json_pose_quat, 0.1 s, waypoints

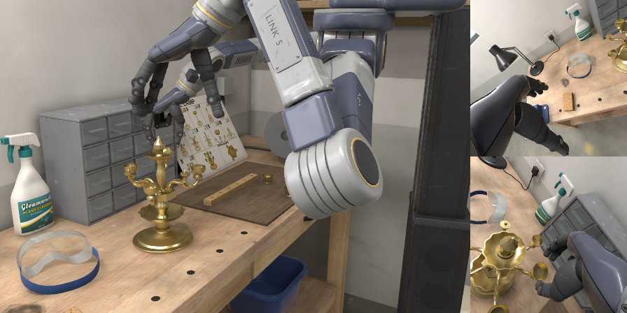R 549 -47 248, -2 5 -100, 97 24 -1, 46, tips 15 16 124, 24 77 125, 6 77 125, -10 40 65, -22 39 59. L 322 374 413, 0 0 -100, -100 0 0, 96, tips 15 12 123, 21 -106 124, 4 -106 125, -13 -107 122, -28 -104 102. Base. Camera 47 1016 536, 27 -92 -28, -96 -28 0
{"right": {"position": [0.549, -0.047, 0.248], "rotation": [0.023, -0.616, -0.787, -0.013], "gripper": 0.046, "thumb": [0.015, 0.016, 0.124], "index": [0.024, 0.077, 0.125], "middle": [0.006, 0.077, 0.125], "ring": [-0.010, 0.040, 0.065], "little": [-0.022, 0.039, 0.059]}, "left": {"position": [0.322, 0.374, 0.413], "rotation": [0.002, 0.707, -0.707, 0.000], "gripper": 0.096, "thumb": [0.015, 0.012, 0.123], "index": [0.021, -0.106, 0.124], "middle": [0.004, -0.106, 0.125], "ring": [-0.013, -0.107, 0.122], "little": [-0.028, -0.104, 0.102]}, "base": [0.000, 0.000, 0.000]}

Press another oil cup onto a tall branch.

{"right": {"position": [0.548, -0.049, 0.249], "rotation": [0.027, -0.616, -0.787, -0.016], "gripper": 0.049, "thumb": [0.015, 0.014, 0.124], "index": [0.024, 0.080, 0.125], "middle": [0.006, 0.080, 0.125], "little": [-0.021, 0.039, 0.059]}, "left": {"position": [0.322, 0.373, 0.413], "rotation": [0.001, 0.707, -0.707, 0.000]}, "base": [0.000, 0.000, 0.001]}
